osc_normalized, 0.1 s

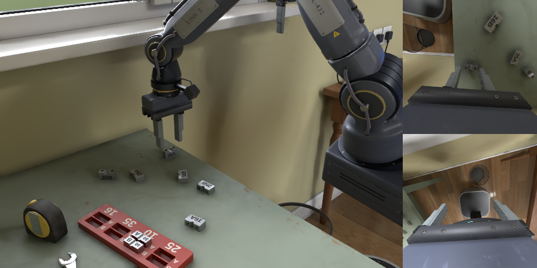R 443 41 255, 0 0 -100, 0 -100 0, 110. L 380 499 46, 0 0 -100, -11 99 0, 43. Camera -365 880 474, 76 -48 -45, -54 -84 -1

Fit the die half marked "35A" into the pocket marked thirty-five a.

[0.000, 0.000, 0.000, 0.000, 0.000, 0.000, -1.00, 0.000, 0.007, -0.032, 0.000, 0.000, 0.000, 0.21]
